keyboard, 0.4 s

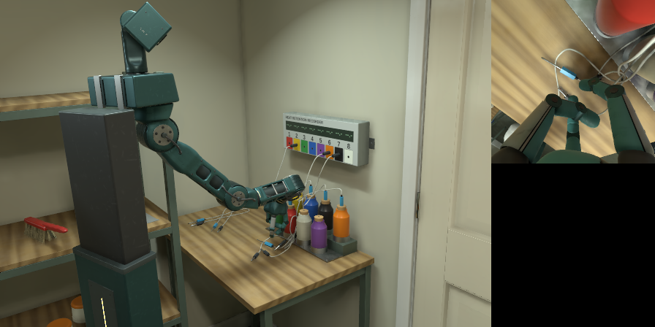R 77 684 1544, -13 98 12, 73 17 -67, 30, tips 0 29 107, 17 10 152, -18 10 153. Base. Camera 755, -1 25 97, 100 5 0

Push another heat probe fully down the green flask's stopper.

> a1 f12 s1 x1
